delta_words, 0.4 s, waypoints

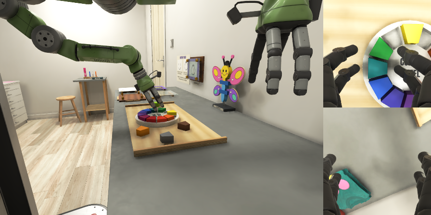R 213 40 325, 0 100 0, 28 0 96, 126, tips 18 -74 147, 18 74 147, -18 74 147, -18 -74 147. L -28 198 775, 43 90 11, 24 0 -97, 62, tips 18 39 146, 18 -39 146, -18 -38 146, -18 39 146. Base. Camera 258, 0 27 96, 100 2 0

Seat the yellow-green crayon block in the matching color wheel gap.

R right 0i500500500m500500500r500500500 L right 5 up 23 away 83 cw 7 open 1t500500500i500500500m500500500r500501500 B500501500
